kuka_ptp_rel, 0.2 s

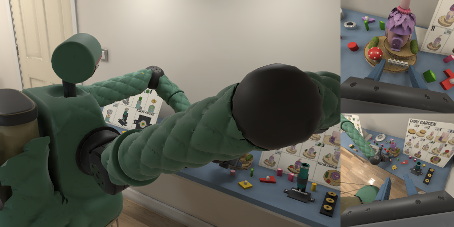R joints 9 125 -12 116 -17 45 115, 629 -476 389, 40 60 -69, 84 -55 0, 35. L joints 97 10 -119 105 37 -85 122, 792 -105 36, 80 17 -58, 21 -98 -1, 61. Torso joints 579. Base. Camera -304 -910 795, 61 71 -36, 77 -64 2

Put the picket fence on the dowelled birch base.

L: PTP_REL {A1 0.24, A2 0.06, A3 0.34, A4 0.80, A5 0.26, A6 -0.70, A7 0.13}
